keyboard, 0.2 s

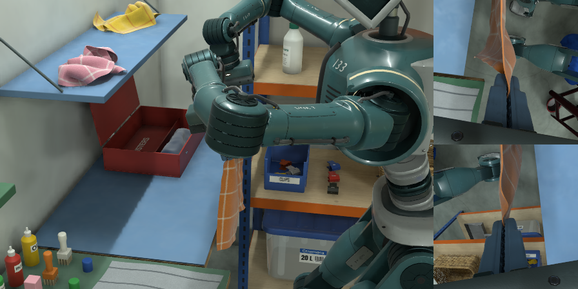R 56 559 1399, 25 97 1, -96 24 17, 2. L 22 563 1160, 26 96 10, 96 -24 -18, 2. Base. Camera 799, 0 42 91, 100 0 0

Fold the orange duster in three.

R> f2 x2 L> f2 x2
